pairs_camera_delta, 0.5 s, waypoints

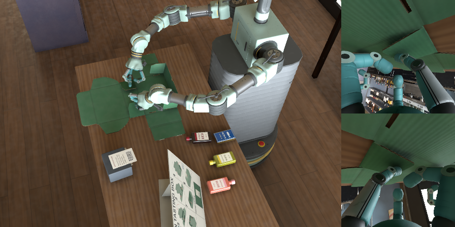R -221 -161 2075, -22 93 28, 45 35 -82, 10, tips 0 -1 147, 16 10 108, -16 9 108. L -178 -50 1988, -51 18 84, 5 98 -19, 10, tips 0 0 146, 17 -10 108, -16 -10 108. Base. Camera 1586, 1 -61 -80

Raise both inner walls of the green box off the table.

R: position x=-20 y=-102 z=+15 rotation rx=-6.5 ry=+0.2 rz=-4.7 grip=-1 thumb thumb_x=+0 thumb_y=+0 thumb_z=+0 index index_x=+0 index_y=+0 index_z=+0 middle middle_x=+0 middle_y=+0 middle_z=+0 | L: position x=+30 y=+33 z=-88 rotation rx=+7.0 ry=+1.3 rz=+3.5 grip=+1 thumb thumb_x=+0 thumb_y=+0 thumb_z=+0 index index_x=+0 index_y=+0 index_z=+0 middle middle_x=+0 middle_y=+0 middle_z=+1 | base forward=+0 left=+0 turn_left=+0.0
